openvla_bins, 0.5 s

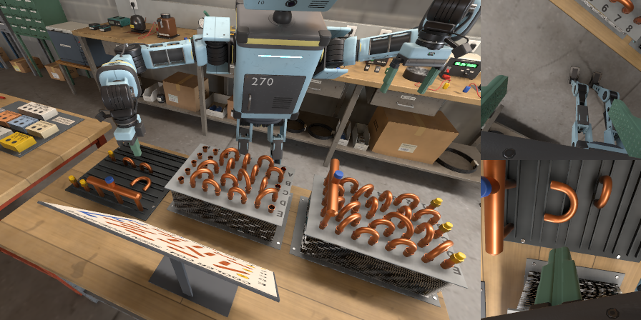R -363 -28 773, -4 74 67, -6 -67 74, 0. L 495 -216 664, -4 74 68, -100 -1 -6, 110. Base. Camera 705, 5 -74 -67

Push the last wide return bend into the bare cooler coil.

122 136 142 118 92 117 93 128 128 128 128 128 128 255 128 128 128
